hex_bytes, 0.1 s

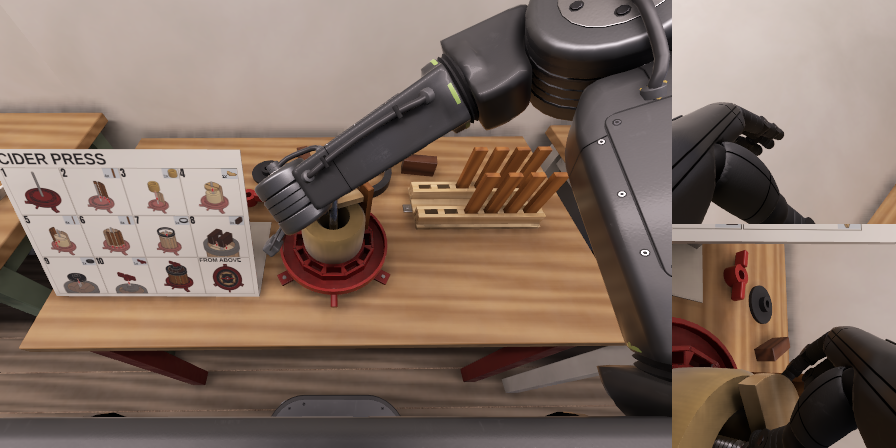R -40 415 349, 43 85 32, -60 0 80, 30, tips 13 9 104, 13 66 105, 5 38 53, -8 36 47, -18 35 42. L -403 167 325, 27 79 56, -34 62 -71, 81, tips 13 10 103, 18 -89 104, 3 -90 105, -11 -90 102, -24 -88 86. Base. Head 0 54. Camera 586, 0 81 58, 100 0 0

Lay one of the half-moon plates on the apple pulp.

8147FA818800800800D12800800800800800800800800800800800800800800800800800800800800800000800800800800800800800800800800800800800800800800800800800800
